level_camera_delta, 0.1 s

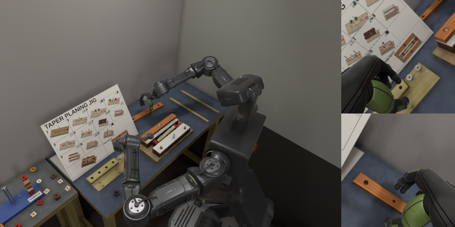R -65 1097 1208, 0 100 0, -70 0 72, 58, tips 15 11 124, 24 84 125, 7 83 125, -10 40 67, -22 39 59. L -142 1066 832, 0 100 1, 52 1 -86, 17, tips 15 -25 124, 15 -68 125, 6 -44 75, -10 -40 66, -22 -39 60. Base. Camera 1204, 5 68 73, 100 -7 0

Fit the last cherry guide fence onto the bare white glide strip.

R497529537500502501501t500500500i500500500m500500500r500500500l500500500 L500500500t500500500i500499500m500500500r500500500l500500500 B500500500
